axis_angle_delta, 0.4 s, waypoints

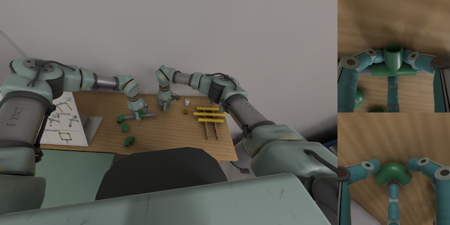R 585 -44 31, 0 0 -100, -38 92 0, 48, tips 0 -32 147, 28 16 147, -28 16 147. L 546 123 16, 1 -2 -100, 48 -88 2, 29, tips 0 21 145, 17 -11 145, -22 -15 145. Base. Head -7 53. Camera 101 -8 600, 60 -7 -80, -12 -99 0

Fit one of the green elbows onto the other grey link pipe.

right position: 0.0 0.0 -1.3; rotation: 0.89 0.45 -0.11 0.6; gripper: 4.8; thumb: 0.0 0.0 0.0; index: 0.0 0.0 0.0; middle: 0.0 0.0 0.0
left position: 0.0 0.0 -0.1; rotation: -0.11 -0.49 0.86 0.4; gripper: 1.5; thumb: 0.0 -2.6 -1.5; index: -4.0 1.7 -3.2; middle: 4.5 2.1 -3.5
base: 0.0 0.0 0.0
head: -0.1 0.0
